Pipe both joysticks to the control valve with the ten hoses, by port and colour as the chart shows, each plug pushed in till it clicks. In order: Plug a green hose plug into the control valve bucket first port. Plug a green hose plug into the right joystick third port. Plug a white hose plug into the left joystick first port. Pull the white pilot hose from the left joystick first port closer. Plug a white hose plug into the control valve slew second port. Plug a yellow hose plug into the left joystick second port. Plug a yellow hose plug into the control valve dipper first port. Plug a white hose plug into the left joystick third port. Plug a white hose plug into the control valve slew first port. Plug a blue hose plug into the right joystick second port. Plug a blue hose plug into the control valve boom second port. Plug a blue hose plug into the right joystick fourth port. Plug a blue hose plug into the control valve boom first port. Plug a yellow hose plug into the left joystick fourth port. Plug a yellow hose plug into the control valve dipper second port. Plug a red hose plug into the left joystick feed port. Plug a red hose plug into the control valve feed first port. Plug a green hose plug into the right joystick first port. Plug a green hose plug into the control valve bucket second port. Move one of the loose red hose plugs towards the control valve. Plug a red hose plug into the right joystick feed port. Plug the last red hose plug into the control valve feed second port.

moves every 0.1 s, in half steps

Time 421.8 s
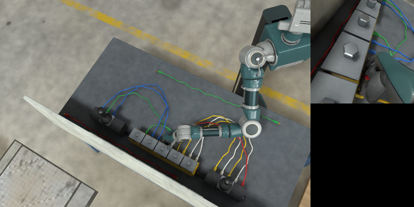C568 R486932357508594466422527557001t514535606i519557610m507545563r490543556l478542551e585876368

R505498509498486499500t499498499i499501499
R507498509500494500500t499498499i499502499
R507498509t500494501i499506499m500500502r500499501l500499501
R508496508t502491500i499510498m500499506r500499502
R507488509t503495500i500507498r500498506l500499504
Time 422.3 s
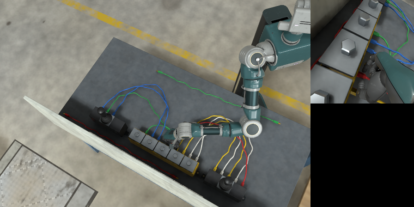C568 R487931358510594467418527551014t515526606i517566608m507544567r490542557l478541552e586877369

R507478514t503499500i500503499m499500506r500499504
R510464528i500499500m499500506r500499507l501499506
R511456546500502500500
R507456570499510502500m500500503r500499504l501499504
R505464591501518503500
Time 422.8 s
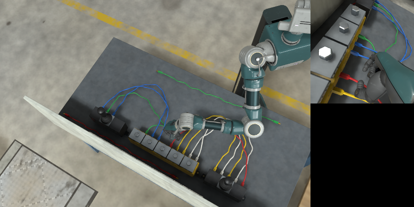C568 R489922370507594466421526555013t517527606i517567608m506544573r490540565l479539559e588877368

R500478602503528503500
R496490607503534503500
R494498608505536504500
R494500608505536504500
R494502608505536504500
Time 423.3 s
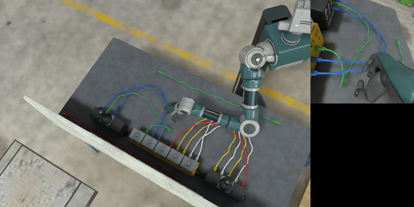C568 R486920395495595469438522576013t517527606i517567608m506544574r490540566l479539559e584879370

R494502606505534504500
R494500606507534505500
R494500608507536503500
R494500606507536503500
R494500606506536502500
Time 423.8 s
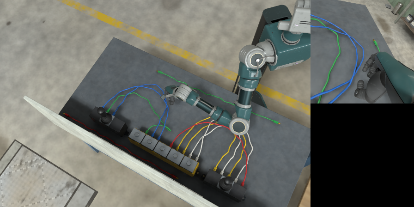C568 R483920426481596478468515594013t517527606i517567608m506544574r490540566l479539559e574882374

R494500606506536502500
R494500608508536501500
R494502606508536501500
R492500605506536500500e436510538
R492502605506534500500e436510544
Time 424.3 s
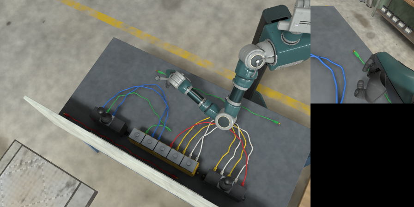C568 R481921452475596490497510599013t517527606i517567608m506544574r490540566l479539559e558884381

R493506604506534500500e437508547
R494524597507536499500
R494540586507536499500
R496554561509536499500
R499558534509534499500
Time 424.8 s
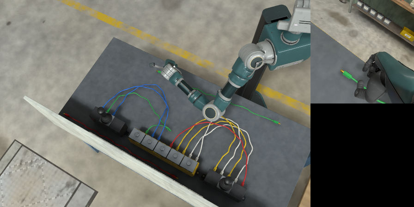C568 R478931477475597505532503595013t517527606i517567608m506544574r490540566l479539559e544885393

R499550513507530499500e493514532
R501534503504524500500e503520534
R504518500503514499500e503514523
Re501506509
hold
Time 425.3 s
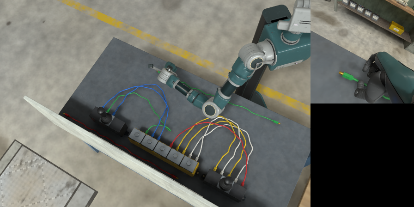C568 R478937478477597512546500589013t517527606i517567608m506544574r490540566l479539559e544888398

hold
R486500503e496506520
R472502505499498502500e493514538
R468512508e495518548
R474520506500498500500e498518547
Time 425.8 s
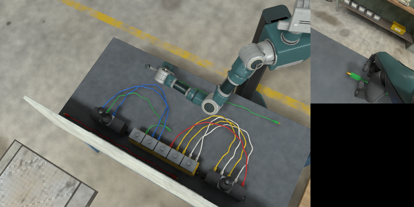C568 R473939479477597511545500589013t517527606i517567608m506544574r490540566l479539559e544891405

R483524504500496500500e501516539
R493522501e505512528
R500512500e502506516
hold
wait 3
R502500501
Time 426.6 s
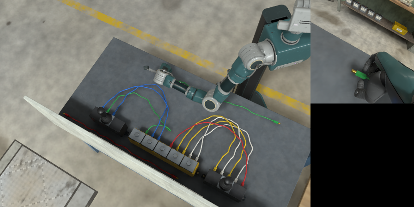C568 R471943480477597511544500590013t517527606i517567608m506544574r490540566l479539559e545894410

R504504502e503506512
R504506502e507510518
Re507510518
R503504499
R501504498
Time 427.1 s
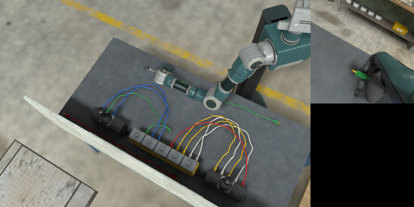C568 R471944480477597511544500590013t517527606i517567608m506544574r490540566l479539559e546896413

R501506498
R502506501e503504514
R503498499e497498501
hold
hold
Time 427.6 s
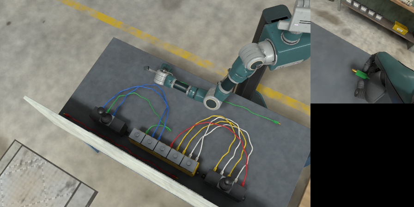C568 R471944480477597511544500590013t517527606i517567608m506544574r490540566l479539559e546895413

R502500501
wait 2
Rt500503500i500497500
R503498499500502500500t500505500i500495500
R502498501497502501500
R502498501497500503500i501495500e502504510
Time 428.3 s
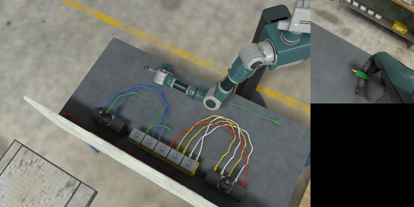C568 R471944480477597511544501590008t517531606i518563608m506544574r490540566l479539559e546895413

R502498501497500503500i501495500e503506512
Rt501502500i501495500
Rt500503500i500497500
Rt501503498i501496498
Rt501512493i502487492m500500498r500501498l500500498
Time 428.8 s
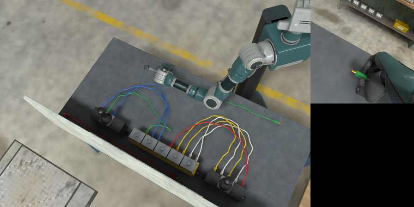C568 R471944480476597509544503590003t518533606i519558608m506544574r490540566l479539559e547896415

Rt503520487i505480485m500500497r500500497l501500497
Rt503522486i505480485m500500497
Rt503523486i505479486m500500497r500500497l501501497
Rm500500497r500500497
Ri505478485m500500497l500500498
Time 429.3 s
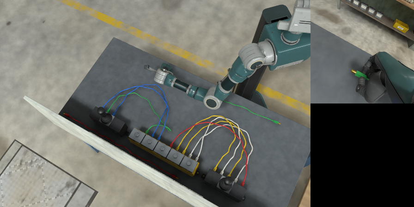C568 R471944480476597509544503590000t518535606i518557608m506544569r490540561l479540555e547896415

Ri505478484m500500497r500501497l500500498
hold
R503500499m500500497r500501497l500501498
R503494499
R503486499500498500500
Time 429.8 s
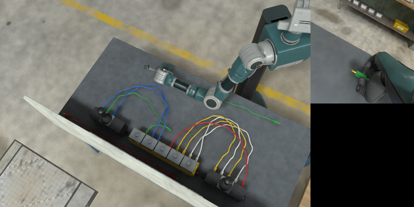C568 R471943480476597509544503590000t518535606i519557608m506544565r490541557l478541552e547896415

R501470498502490501500i505478483m500501498r500501499l500501499
R502456496503482499500
R503448493505474498500
R503448488505468498500r500501499
R501450483505466498500
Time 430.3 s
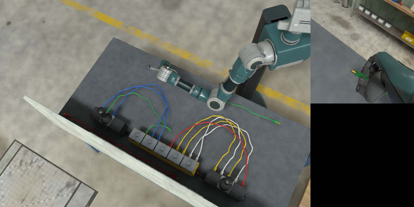C568 R471932478475597507524499597001t518535606i519557608m506545563r490542556l478541551e551898413

R499450478506466500500
R499456471506466500500
R500460465506464500500
R499464461506464500500
R499468456506466500500
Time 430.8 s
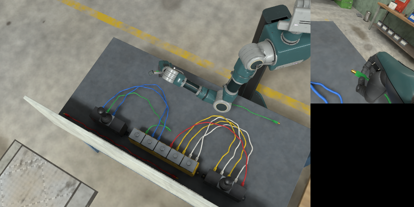C568 R470921469473596505492493599001t518535606i519557608m506545563r490543556l478541551e559900412

R499472456504472500500
R497474460502478501500
R499484476502486501500
R501494492
hold
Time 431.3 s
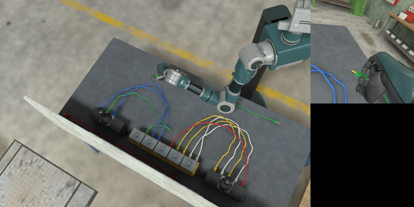C568 R470917462473596503478491597001t518535606i519557608m506545563r490543556l478541551e563901411

hold
hold
B497498503
B490494510
B480489519
B471483528
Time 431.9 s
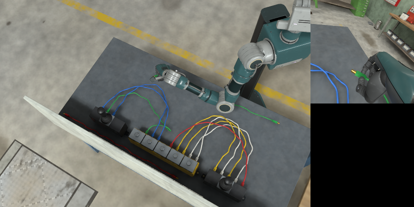C568 R467916460473596502476491597001t518535606i519557608m506545563r490543556l478541551e561901412

B463477536
B456472542
B450469548
B446466553
B443464556
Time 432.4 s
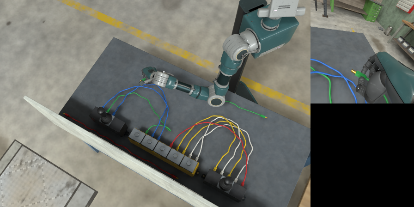C568 R447917455473596498460491591001t518535606i519557608m506545563r490543556l478541551e548901422

B442463557
B443463557
B444464556
B447466553
B451469549
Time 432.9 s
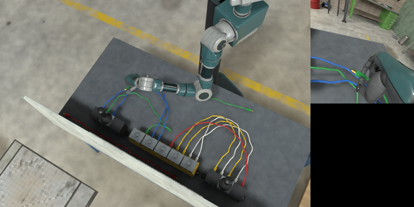C568 R424917442474596492442491581001t518535606i519557608m506545563r490543556l478541551e530901431

B457473543
B463478536
Rt501521486i505478482 B471483528
B480488519
B490494510
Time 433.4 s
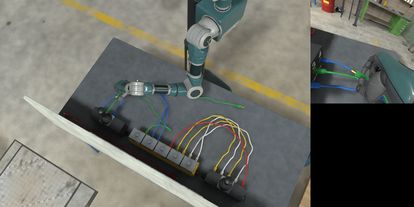C568 R412917433475596489433491574001t518535606i519557608m506545563r490543556l478541551e518901434

hold
hold
hold
hold
hold
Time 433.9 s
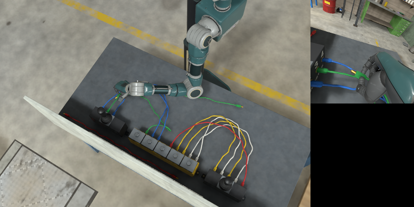C568 R412917432475596489433491573001t518535606i519557608m506545563r490543556l478541551e518901434

hold
hold
hold
R511506489501496503500
R518514477505490504500
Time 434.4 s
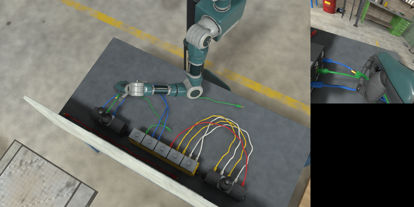C568 R412917432475596489432491573001t518535606i519557608m506545563r490543556l478541551e519902434

R524518469507484505500
R526520465508482508500
R524526464507482509500
R520530463505482509500
R513534464505482509500
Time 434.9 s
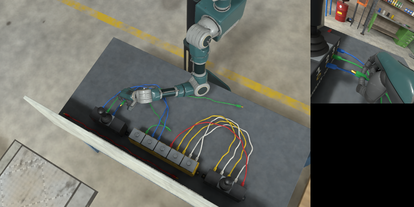C568 R418924422470595491422481560001t518535606i519557608m506545563r490543556l478541551e528903439

R506536470507482509500
R501532477505484509500
R495524485504486506500
R497512492
hold
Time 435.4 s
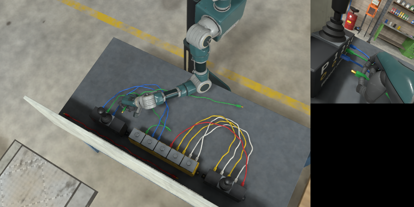C568 R418931416466593491417474549001t518535606i519557608m506545563r490543556l478541551e530905444

Ri505477481
hold
R500498500
R491500490500498500500
R483504478501496498500
R478504469
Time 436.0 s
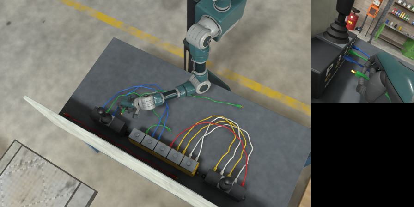C568 R416931413466594490416475548001t518535606i519557608m506545563r490543556l478541551e528904442

R478504469
R483502473
R487498479
R492498484
R494498489
